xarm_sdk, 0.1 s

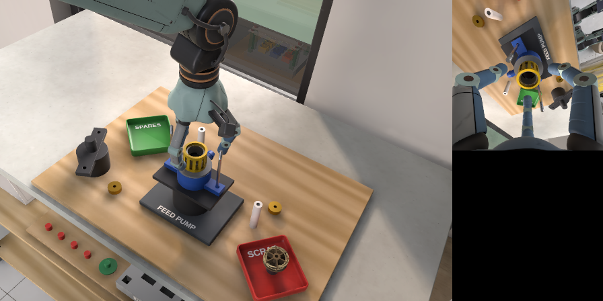R 448 -170 173, 1 0 -100, -43 90 -1, 77, tips 0 -46 146, 40 23 146, -40 23 146. Camera -19 -392 689, 67 24 -71, 41 -91 9
arm.set_servo_cartesian([448.2, -169.9, 173.0, -179.6, 0.7, -154.7])
arm.set_gripper_position(459)
arm.move_thumb(0.0, -46.1, 146.2)
arm.move_index(40.2, 23.2, 146.3)
arm.move_middle(-40.3, 23.2, 146.3)

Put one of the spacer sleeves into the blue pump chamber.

arm.set_servo_cartesian([460.8, -164.4, 203.0, -179.8, 0.6, -152.7])
arm.set_gripper_position(464)
arm.move_thumb(0.0, -46.3, 146.2)
arm.move_index(40.2, 23.4, 146.4)
arm.move_middle(-40.2, 23.1, 146.4)
